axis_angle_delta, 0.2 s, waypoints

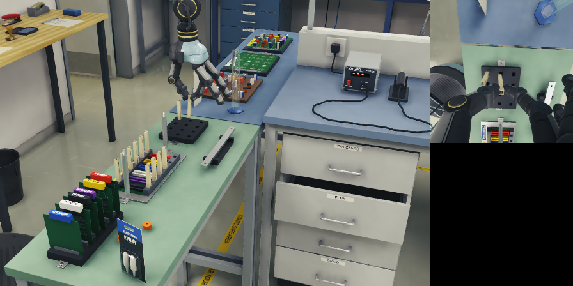R 727 -26 857, 0 -1 -100, 76 -65 1, 1, tips 0 -13 175, 30 112 167, 0 11 177, -30 112 167. Camera 258 -1472 1470, 32 83 -46, 93 -36 0

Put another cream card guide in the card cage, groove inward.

position: -1.0 -1.6 3.4; rotation: 0.22 0.95 -0.23 0.2; gripper: 0.0; thumb: 0.0 2.8 -1.6; index: 0.0 -0.8 0.5; middle: 0.0 -4.3 -2.8; ring: 0.0 -0.8 0.5
